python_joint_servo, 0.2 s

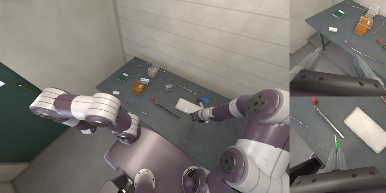R joints -9 25 19 119 85 16 50, 419 -68 249, 21 31 -93, 84 -54 1, 4. L joints 119 19 55 110 95 51 -6, 93 481 216, 66 40 -64, 51 -86 -2, 94. Torso joints 924. Base. Camera -2 43 910, 45 32 -83, 58 -81 0
right.servo_j([-0.157, 0.439, 0.325, 2.078, 1.475, 0.283, 0.864])
right.gripper.move(0.004)
left.servo_j([2.085, 0.334, 0.953, 1.919, 1.657, 0.884, -0.106])
left.gripper.move(0.094)
torso.move(0.924)
base.move(0.000, 0.000, 0.000)

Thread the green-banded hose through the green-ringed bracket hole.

right.servo_j([-0.263, 0.339, 0.303, 2.169, 1.578, 0.210, 1.018])
right.gripper.move(0.000)
left.servo_j([2.085, 0.334, 0.952, 1.919, 1.656, 0.884, -0.105])
